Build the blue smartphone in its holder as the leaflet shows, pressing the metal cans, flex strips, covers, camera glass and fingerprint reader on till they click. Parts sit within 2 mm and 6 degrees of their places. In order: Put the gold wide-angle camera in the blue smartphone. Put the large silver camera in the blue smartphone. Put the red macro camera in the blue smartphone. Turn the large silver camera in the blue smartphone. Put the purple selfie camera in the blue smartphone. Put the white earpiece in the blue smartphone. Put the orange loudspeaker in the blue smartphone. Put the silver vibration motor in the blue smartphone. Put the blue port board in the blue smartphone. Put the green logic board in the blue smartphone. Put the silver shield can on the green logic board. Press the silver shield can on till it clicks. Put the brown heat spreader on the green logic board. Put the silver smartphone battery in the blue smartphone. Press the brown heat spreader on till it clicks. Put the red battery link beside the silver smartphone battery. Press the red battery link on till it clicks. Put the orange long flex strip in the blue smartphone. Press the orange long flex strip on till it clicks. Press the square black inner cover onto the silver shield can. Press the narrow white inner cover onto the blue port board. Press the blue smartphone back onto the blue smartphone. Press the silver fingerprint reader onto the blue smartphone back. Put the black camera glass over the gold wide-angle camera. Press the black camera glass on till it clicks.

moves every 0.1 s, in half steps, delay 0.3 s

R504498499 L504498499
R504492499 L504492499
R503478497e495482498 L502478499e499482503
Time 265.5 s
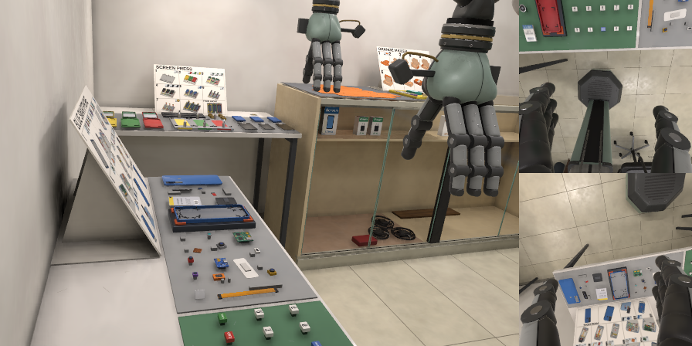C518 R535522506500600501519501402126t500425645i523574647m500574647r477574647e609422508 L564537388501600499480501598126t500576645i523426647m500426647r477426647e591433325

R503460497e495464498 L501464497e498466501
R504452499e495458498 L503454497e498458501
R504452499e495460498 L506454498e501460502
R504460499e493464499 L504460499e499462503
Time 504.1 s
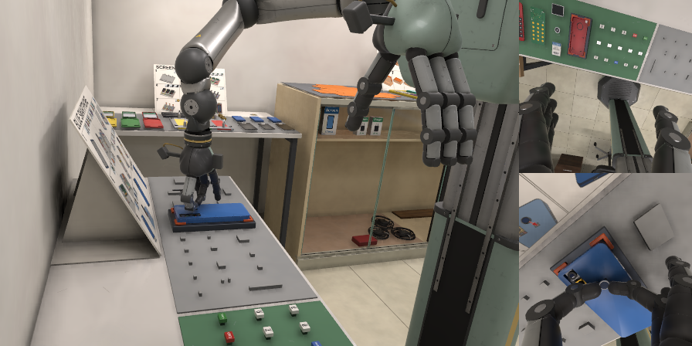C518 R472597481502600502525498597007t500486629i523584642m500511631r477584642e489486538 L542524371501600500456501590126t500576645i523426647m500426647r477426647e599424331

R502502500t500503499i500499500m500496498r500499500
Rt500501499m500498499
Rt500499500i500501500m500500499r500501500
Ri500501500m500501500r500501500
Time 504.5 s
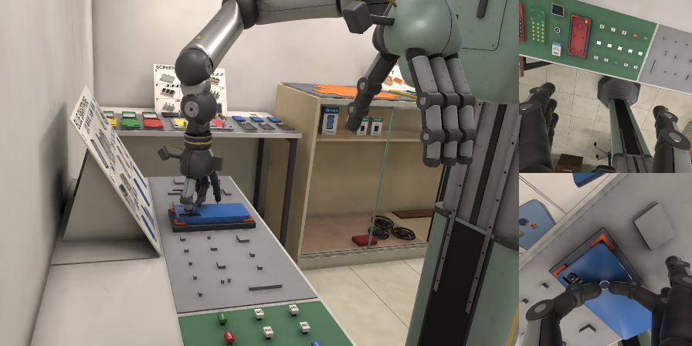C518 R472598481501600503527497596007t500486629i523584642m500511631r477584642e489486538 L542524371501600500456501590126t500576645i523426647m500426647r477426647e599424331

Rt500498500
Rt500498500m500502500
Rt500498500m500503500
Rt500499500i500502499r500502499
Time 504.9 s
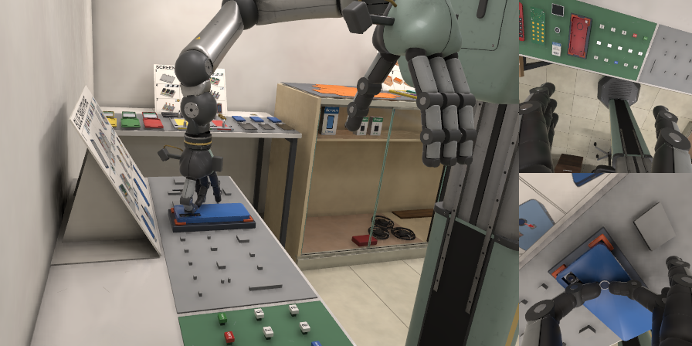C518 R472598481501600503527497596008t500485629i523585642m500511631r477585642e489486538 L542524371501600500456501590126t500576645i523426647m500426647r477426647e599424331

Ri500509494r500509494
Ri500511492r500511492
Ri500511492r500514490
Ri500511492r500511492
Ri500508494r500508494
Ri500506496
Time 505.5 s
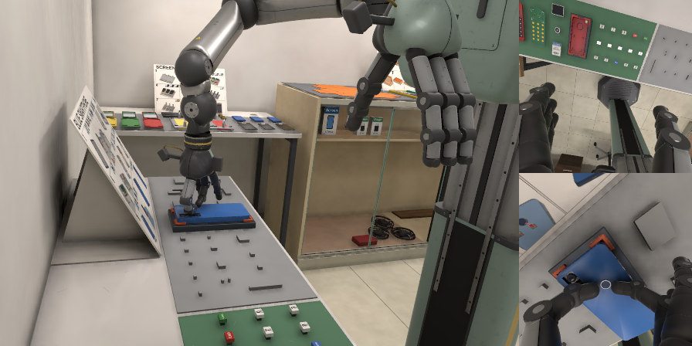C518 R472598481501600503527497596013t500483629i523592637m500515631r477592637e489486537 L542524371501600500456501590126t500576645i523426647m500426647r477426647e599424331

hold
R502498501r500501499
hold
R502498501i500501499
hold
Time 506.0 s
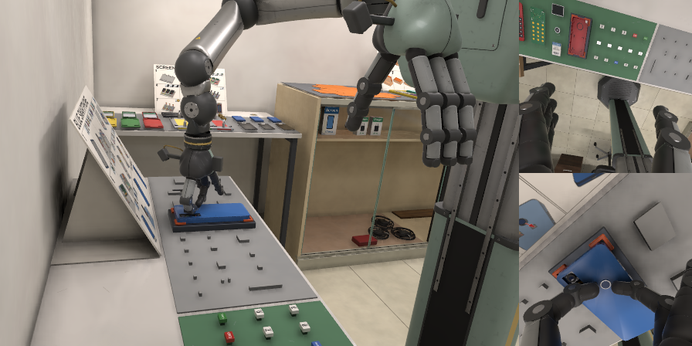C518 R472598481501600503527497596013t500483629i523601630m500515631r477602630e489486537 L542524371501600500456501590126t500576645i523426647m500426647r477426647e599424331

Rr500502498
hold
R502496500
R502490501
R502488501
R502490501
R502494500
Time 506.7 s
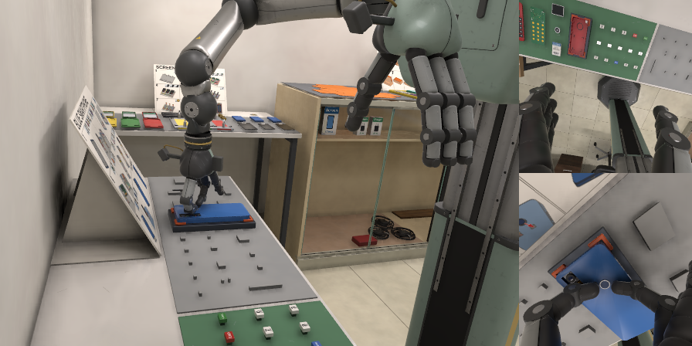C518 R472598481501600503527497596014t500483629i523602629m500515631r477601631e489486538 L542524371501600500456501590126t500576645i523426647m500426647r477426647e599424331

R502496500
hold
hold
Rt500504500m500496500r500502498
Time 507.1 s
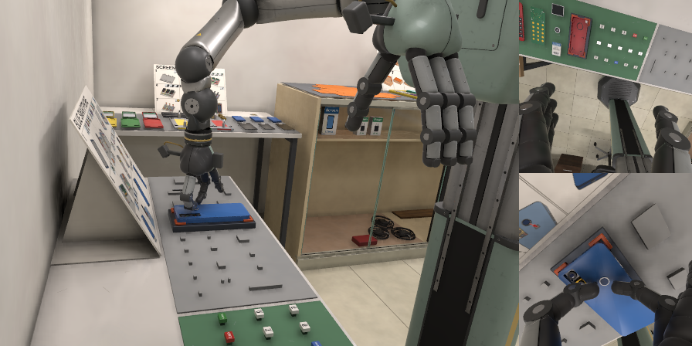C518 R472596481501600503527497596014t500483629i523602629m500515631r477601631e489485538 L542524371501600500456501590126t500576645i523426647m500426647r477426647e599424331

Rt500505500m500495500
Rm500495500
Rt500504500m500495500
Rt500504500m500495500
Rm500495500
Rt500504500m500496500
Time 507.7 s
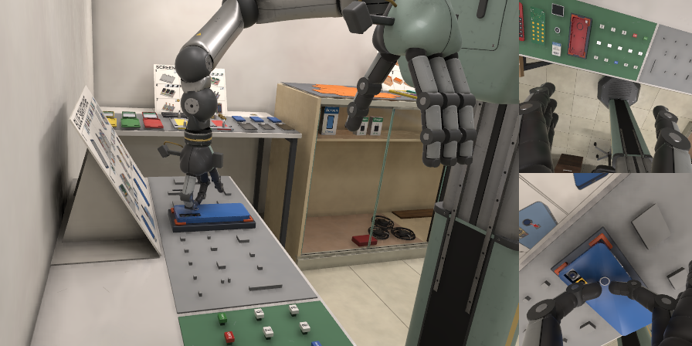C518 R472596481501600503527497596006t500487629i523602629m500511631r477600631e489485538 L542524371501600500456501590126t500576645i523426647m500426647r477426647e599424331

Rt500504500
R502500501498500500500t500501499m500497498r500502498
R502506501497502503500t500506495i500496503m500488492r500500499
R502510501497504503500t500511491i500494505m500479485r500497502
